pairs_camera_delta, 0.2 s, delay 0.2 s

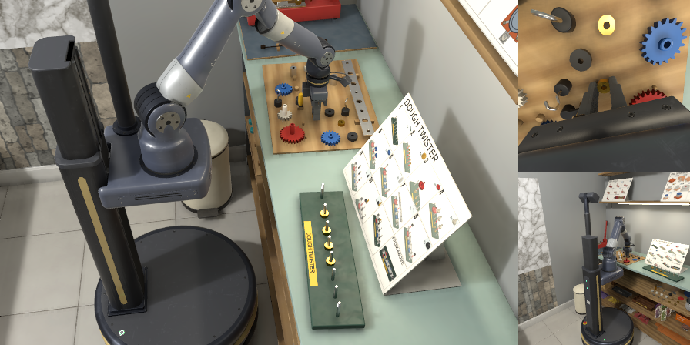R 179 -184 1765, 2 71 71, 5 71 -71, 21. Base. Camera 1162, -2 -70 -71

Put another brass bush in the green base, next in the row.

position x=-2 y=-14 z=-77 rotation rx=+0.0 ry=+0.0 rz=+0.1 grip=-3 | base forward=+0 left=+0 turn_left=+0.0
